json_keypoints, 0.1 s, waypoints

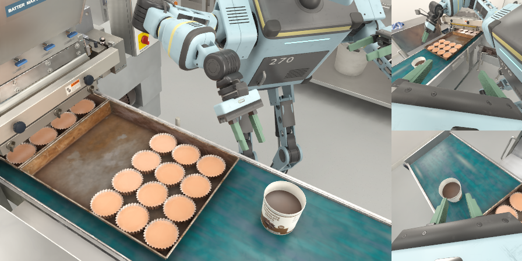R 582 -349 243, 66 25 -71, 31 -95 -4, 42. L 370 59 332, -6 -93 -37, -93 18 -31, 110. Camera 1186 -653 890, -71 18 -68, 23 97 2
{"right": {"points": [502.8, -378.1, 328.3, 572.5, -319.2, 244.6, 591.5, -378.1, 241.9]}, "left": {"points": [377.4, 170.9, 375.6, 309.2, 71.3, 311.8, 430.7, 47.6, 351.6]}}

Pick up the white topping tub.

{"right": {"points": [556.1, -370.5, 258.2, 625.7, -311.2, 174.6, 644.9, -370.0, 171.8]}, "left": {"points": [377.3, 170.8, 375.6, 309.1, 71.2, 311.9, 430.6, 47.4, 351.7]}}
